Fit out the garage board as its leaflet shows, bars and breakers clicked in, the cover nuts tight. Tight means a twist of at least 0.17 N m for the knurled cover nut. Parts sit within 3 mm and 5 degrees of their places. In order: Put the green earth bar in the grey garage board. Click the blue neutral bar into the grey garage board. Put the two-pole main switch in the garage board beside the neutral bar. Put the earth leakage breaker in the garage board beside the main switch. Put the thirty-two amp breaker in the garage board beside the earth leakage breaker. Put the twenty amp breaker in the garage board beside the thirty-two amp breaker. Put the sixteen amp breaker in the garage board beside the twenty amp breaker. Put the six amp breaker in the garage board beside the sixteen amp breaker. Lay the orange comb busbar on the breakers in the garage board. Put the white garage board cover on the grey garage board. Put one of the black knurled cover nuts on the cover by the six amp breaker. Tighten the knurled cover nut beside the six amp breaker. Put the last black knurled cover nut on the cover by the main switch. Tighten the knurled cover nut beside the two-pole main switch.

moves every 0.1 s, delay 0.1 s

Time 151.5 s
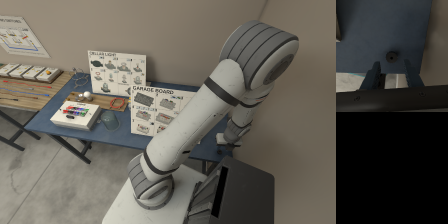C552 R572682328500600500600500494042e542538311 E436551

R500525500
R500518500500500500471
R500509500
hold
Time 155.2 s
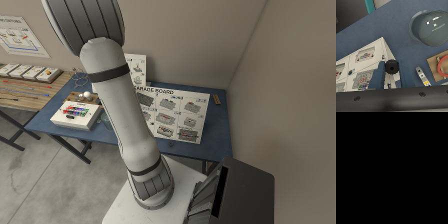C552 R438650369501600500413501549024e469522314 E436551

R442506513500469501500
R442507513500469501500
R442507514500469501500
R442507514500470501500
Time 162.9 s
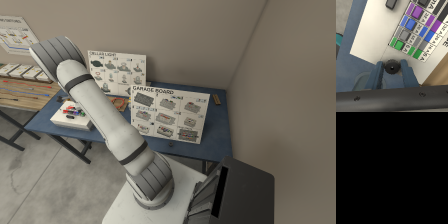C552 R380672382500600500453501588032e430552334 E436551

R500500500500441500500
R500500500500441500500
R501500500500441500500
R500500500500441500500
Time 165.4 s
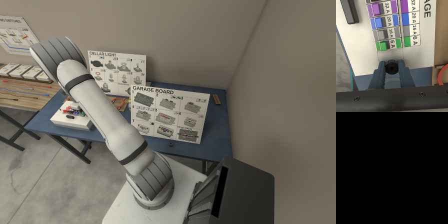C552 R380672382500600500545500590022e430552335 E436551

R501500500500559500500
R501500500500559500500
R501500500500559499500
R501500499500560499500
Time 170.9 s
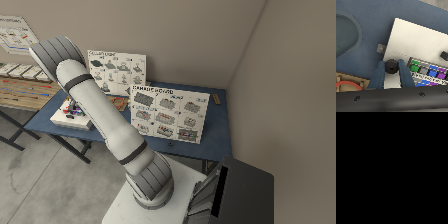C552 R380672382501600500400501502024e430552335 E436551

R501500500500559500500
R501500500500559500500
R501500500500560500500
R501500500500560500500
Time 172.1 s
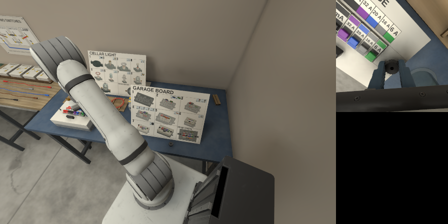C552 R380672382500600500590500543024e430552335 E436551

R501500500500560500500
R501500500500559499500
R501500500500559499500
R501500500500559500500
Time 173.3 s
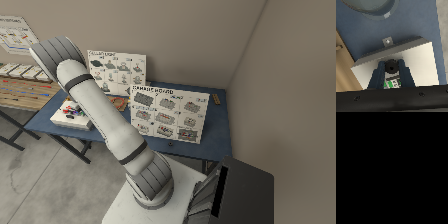C552 R380672382500600500451500413027e430552335 E436551

hold
R500500500500496500500
R499500500500475500500
R500500499500453500500
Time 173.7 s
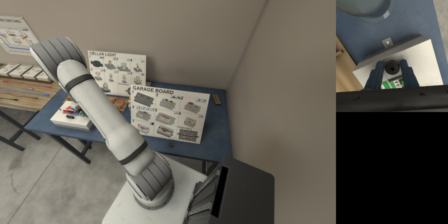C552 R380672382500600500463500407032e430552335 E436551

R500499499500443500500
R500499500500441500500
R500500500500441500500
R500500500500441500500
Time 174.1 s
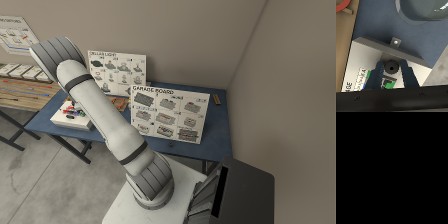C552 R380672382501600500548499412032e430552334 E436551

R500500500500441500500
R500499500500441500500
R500500500500441500500
R500500500499441500500
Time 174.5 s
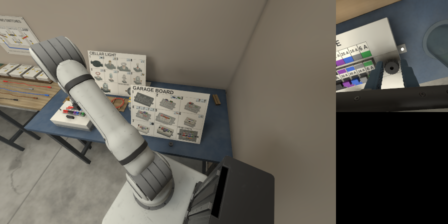C552 R380672382501600500596499471032e430552334 E436551

R501500500499441500500
R501500500500441500500
R500499500500441500500
R500499500500441500500
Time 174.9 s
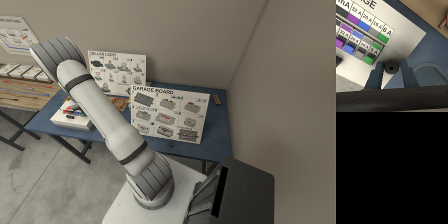C552 R380672382501600500582499557032e430552335 E436551

R500500500500441500500
R500500500500441500500
R500500500500441500500
R500500500500441500500
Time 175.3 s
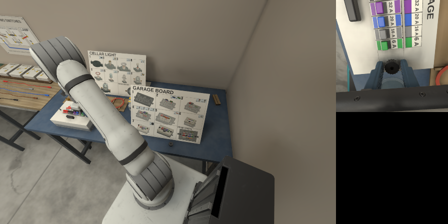C552 R380672382501600500496500600032e430552335 E436551

R500500500500440500500
R500500500500440500500
R500500500499441500500
R501499500499441500500
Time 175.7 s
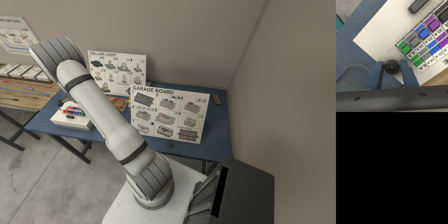C552 R380672382501600500427501568032e430552335 E436551

R501499500500441500500
R500499499500441501500
R500500499500441501500
R500500500500445500487
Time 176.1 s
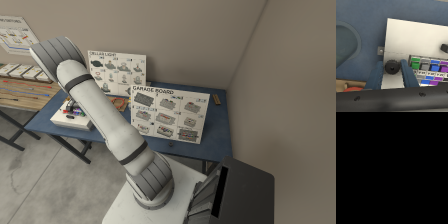C552 R380672382500600499401500485032e430552335 E436551

R500500500500466500500
R500500500500488500500
hold
hold
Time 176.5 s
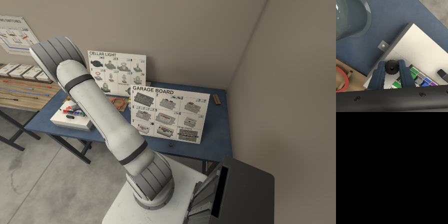C552 R380672382501600500416500446024e430552335 E436551

hold
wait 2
R500500500500525500500
R500500500500550500500
R500500500500558500500
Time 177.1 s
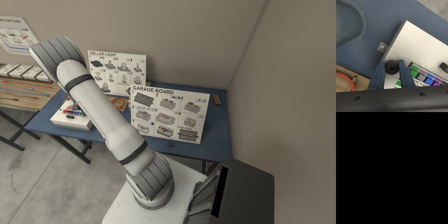C552 R380672382501600500402500480024e430552335 E436551

R500500500500559500500
R501500500500559500500
R501500500500559500500
R501500500500559499500
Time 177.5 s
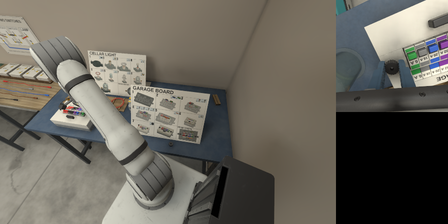C552 R380672382500600500416500555024e430552335 E436551

R501500500500559499500
R501500500500559499500
R501500500500559500500
R501500500500559500500
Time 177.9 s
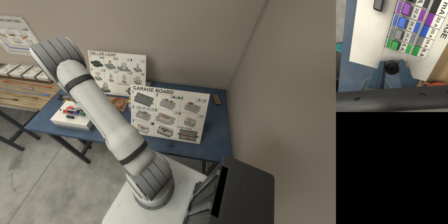C552 R380672382500600500501500600024e430552335 E436551

R501500500500560499500
R501500499500560499500
R501500499500559500500
R501500499500559500500
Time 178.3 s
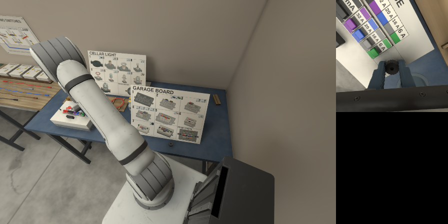C552 R380672382500600500572500570024e430552334 E436551

R501500499500559500500
R501500499500559500500
R501500499500559500500
R501500499500559500500
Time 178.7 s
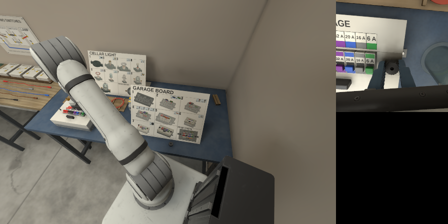C552 R380672382500600500597500477024e430552335 E436551

R500500499500559500500
R500500499500559500500
R500500499500559500500
R500500499500559500500
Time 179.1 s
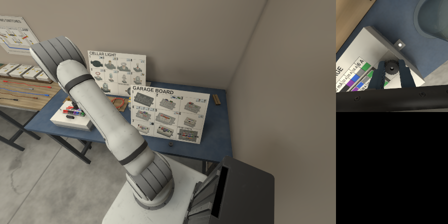C552 R380672382500600500543500410024e430552334 E436551

R500500499500559500500
R500500499500559500500
R500500500500555500510
R500500500500535500508
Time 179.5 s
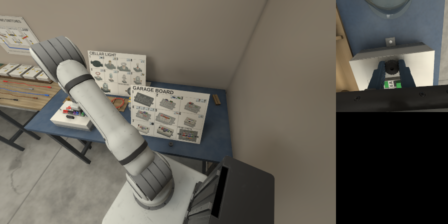C552 R380672382501600500459500409024e430552335 E436551

hold
hold
R500499500500496500500
R500499500500475500500
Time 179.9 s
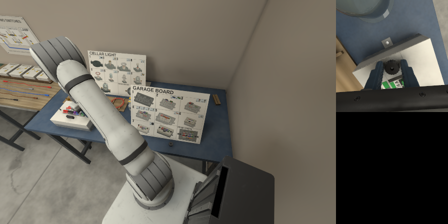C552 R380672382501600500450500414032e430552335 E436551

R500500500500453500500
R500500500500443500500
R500500500499441500500
R500500500499441500500
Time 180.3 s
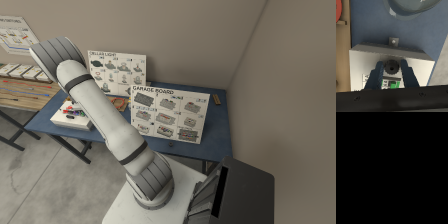C552 R380672382501600500516500401032e430552335 E436551

R501500500500441500500
R500499500500441500500
R500499499500441500500
R500500500500441500500
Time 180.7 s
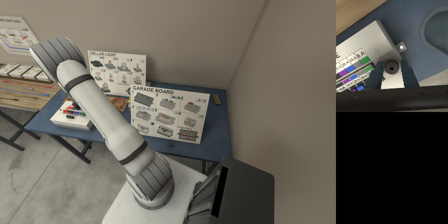C552 R380672382501600500592499461032e430552335 E436551

R500500500500441500500
R500500500499441500500
R501500500499441500500
R501500500500441500500
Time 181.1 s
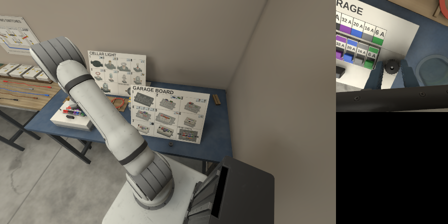C552 R380673382501600499588500547032e430553335 E436551

R500499500500441500500
R500499500500441500500
R500500500500441500500
R500500500500441500500
